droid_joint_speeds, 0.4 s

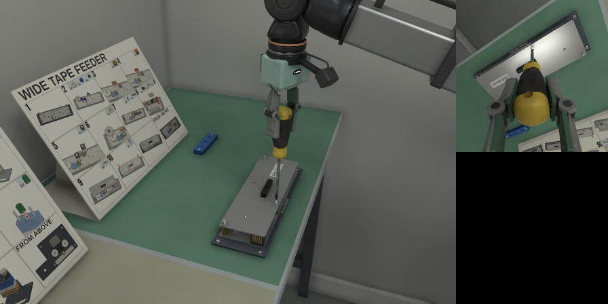R joints 1 106 124 124 0 -106 -152, 732 -17 214, 0 0 -100, 49 87 0, 32. Torso joints 580. Base. Camera 578 673 561, 30 -81 -50, -94 -35 0

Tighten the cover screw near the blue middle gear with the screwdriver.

[0.00, -0.02, -0.002, -0.002, 0.00, 0.02, 1.30, 1.00, 0.000, 0.000, 0.000, 0.000]
